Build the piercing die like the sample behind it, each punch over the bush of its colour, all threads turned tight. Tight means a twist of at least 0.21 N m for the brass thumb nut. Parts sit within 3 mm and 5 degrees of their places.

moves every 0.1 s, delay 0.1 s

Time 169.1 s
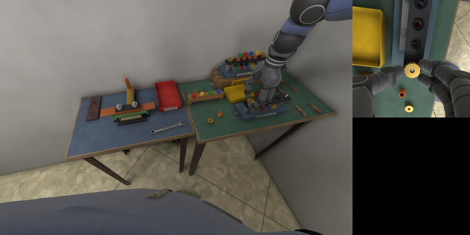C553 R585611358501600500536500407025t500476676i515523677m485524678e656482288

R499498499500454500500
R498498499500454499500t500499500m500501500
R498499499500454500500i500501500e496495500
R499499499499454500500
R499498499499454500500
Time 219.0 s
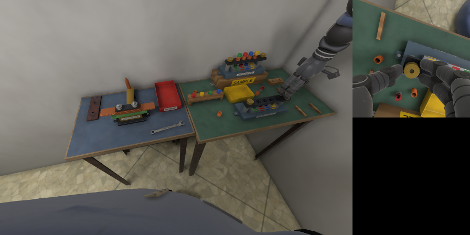C553 R634610369500600500416500446029t500474677i515525678m485525678e672494271

R498498500500454499500
R499498499500453500500e496493501
R499499499500452500500
R498498499500452500500e495492502
R498498500500452500500
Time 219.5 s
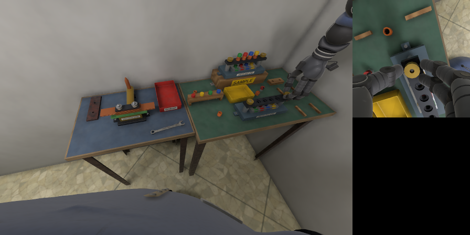C553 R633610369500600500491500400029t500474677i515525678m485525678e669489271

R498498499500452500500e494492502
R498499498500452500500
R498498499500452500500
R498498499500451500500e494490502
R499499499500452500500
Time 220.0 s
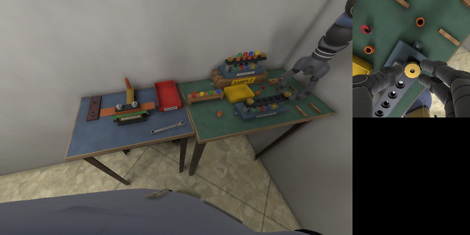C553 R633610369500600500574500433029t500474677i515525678m485525678e666483272

R499498499500452500500
R499498498500452500500e492490501
R499498498500458500500
R498498499500476499500
hold
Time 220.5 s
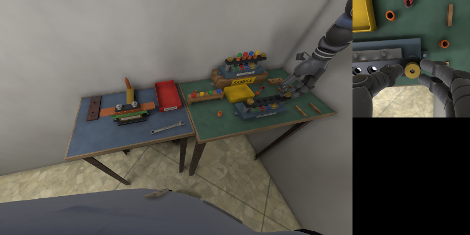C553 R633610368500600500599500516029t500474677i515525678m485525678e661476272

hold
Rt500501500i500499500m500498500e506508499
R499498499501501501500t500505500i500496500m500495500e510512497
Rm500495500e511514497
R500499499500501500500t500505500i500496500m500495500e509513500
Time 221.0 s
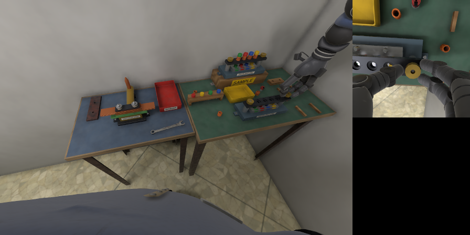C553 R633610369500600501598500522026t500475677i515524678m485523678e663478272

R499499500500502499500t500499500i500496500m500499500e507513502
R499499500500503500500i500495500e507512501
R499499499500506500500t500505499i500499500m500496499e505509500
R499499499500512500500t500510497i500496499m500492498
R498499500500526500500t500512496i500495498m500491497
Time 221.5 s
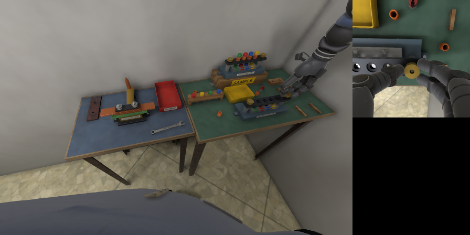C553 R633610369500600501599500516022t500476677i515520678m485521679e666483271

R499499500500540500500
R499499500500546500500t500512496i500493497m500490497e506511501
R499499500500548500500t500513495i500492497m500489496
R499499500500548500500t500515495i500491497m500488496
R500499499500547500500e506511500
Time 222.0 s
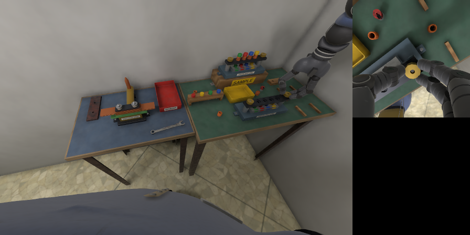C553 R633610369500600501584500446019t500479676i515520678m485520678e669488271

R499498499501547500500
R499499499500547500500e506511500
R499499499500547500500
R499499499500547500500e505510500
R499499499500548500500
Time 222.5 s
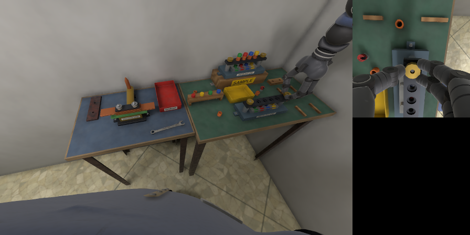C553 R634610369501600501510501400019t500479677i515520678m485519678e672493271

R499499499500547500500e504510501
R499499498500547500500
R498499498500547500500e505510500
R498499499501547500500
R498499498500547500500e504509500
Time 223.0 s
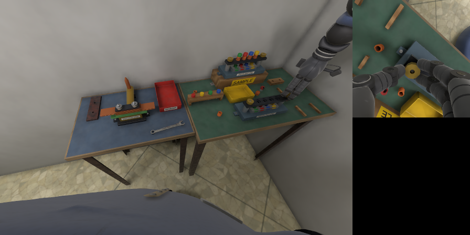C553 R634610369501600501427501431019t500478677i515520678m485519678e674497271

R498499498500547501500
R498499499500547501500e503508500
R498499499500547500500
R497499499500547500500
R497499499500547500500e504509500
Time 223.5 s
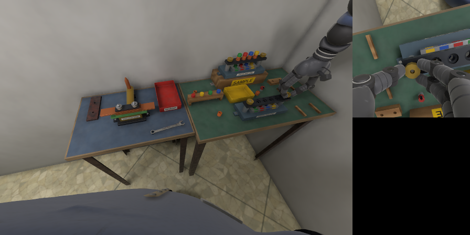C553 R634610369500600501401500516019t500478677i515520678m485519678e675501270

R497499499500547500500
R497499499500547500500e503508500
R497499499501547500500
R497499499501547500500e503508500
R497499500500547501500
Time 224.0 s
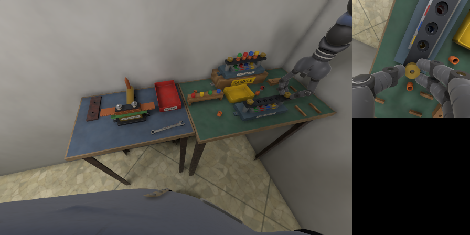C553 R634610368501600501452500588019t500478677i515519678m485519678e677505270

R497499500500548501500e502507501
R497499500501547500500
R497499500501547500500e502508501
R498499500500543500500
R498499500500525500500
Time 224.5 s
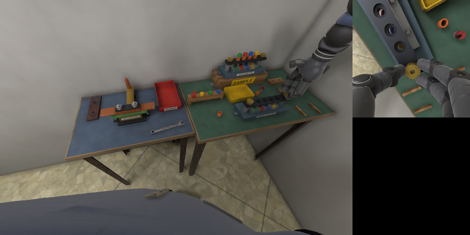C553 R633610368501600501540499592018t500479677i515519678m485519678e678508271

hold
hold
Rm500489496
Rt500507498i500496499m500495499e499496499
R498499500500499500500t500499500i500501500m500501500e498492499
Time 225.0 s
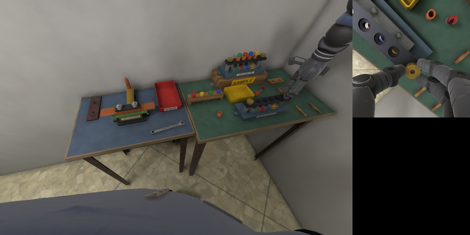C553 R633610368501600501559499581018t500479677i515520678m485519678e678509271

R498499500500497500500t500498500i500502500m500502500e498493500
R499499500500494500500t500497500i500503500m500503500e498493499
R499499499500479500500t500497500i500504500m500503500
R499499499500462500500t500497500i500503500e499496499
R500498499500455500500m500503500
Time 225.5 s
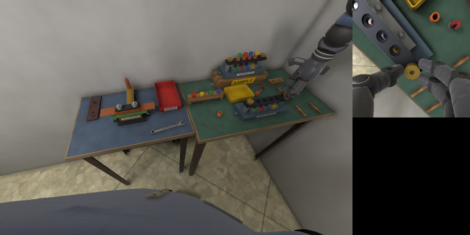C553 R633610368500600501545499589025t500475677i515523678m485523679e677504271

R500497499500455500500e499495499
R500498499500455500500
R499498500500454499500e498495500
R500499500500454499500
R500498500500453500500m500500499e497494500
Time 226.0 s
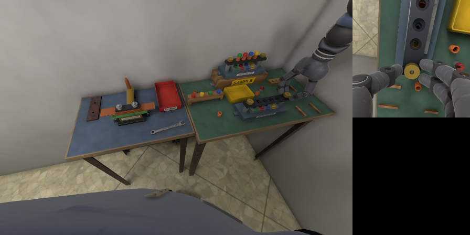C553 R634611368500600501461499592030t500473677i515525678m485525679e675501270

R499498500500453500500
R499498500500453499500
R499498500500453499500e497494501
R499498500500453500500
R499498500500455500500
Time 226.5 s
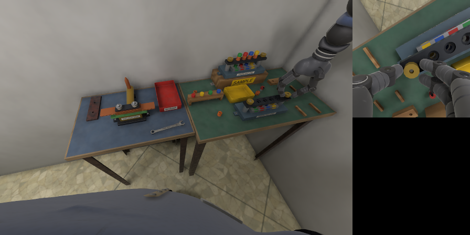C553 R634610369501600501403500525030t500473677i515525678m485525678e673497270

R499498500500457500500
R499498500500457499500
R498498500500454499500
R498498500500452500500
R498498500500452500500e497493501
